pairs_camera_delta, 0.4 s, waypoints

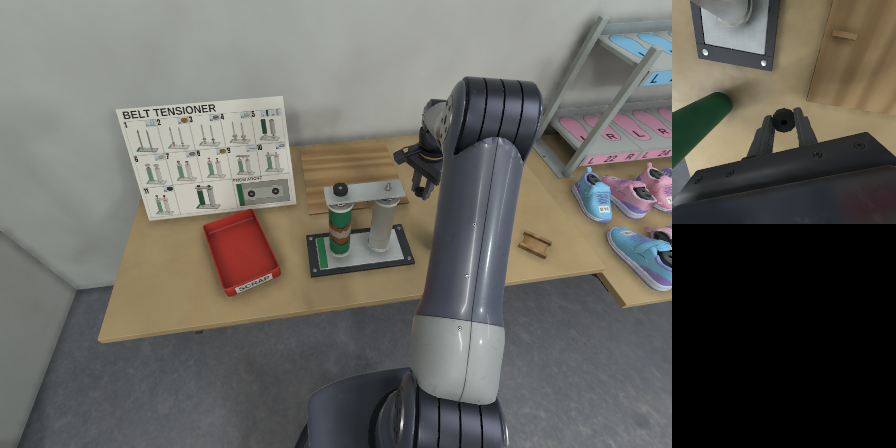R 227 -88 880, 0 63 77, -58 -63 52, 30. Base. Head -8 51. Camera 729, 0 -63 -78

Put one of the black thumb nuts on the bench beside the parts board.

position x=+4 y=+45 z=+63 rotation rx=+0.2 ry=+1.6 rz=+2.0 grip=-10 | base forward=+0 left=+0 turn_left=+0.0 | head pan=-0.1 tilt=-0.1
